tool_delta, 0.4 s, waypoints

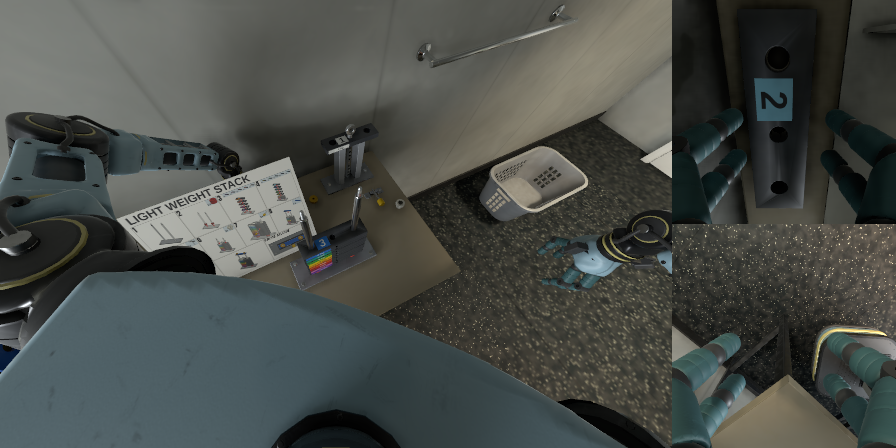R 546 554 153, 0 100 0, -27 0 -96, 64, tips 19 -40 131, 19 40 131, -19 40 131, -19 -41 131. L -310 686 431, 0 100 0, 42 0 -91, 61, tips 18 39 131, 19 -39 131, -19 -39 131, -19 39 131. Base. Camera 716, 0 90 44, 100 0 0

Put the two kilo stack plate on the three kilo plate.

R500500500500500500500t500500500i500501500m500501500r500500500 L501500513500500500499t500500500i500500500m500500500r500500500 B500500500
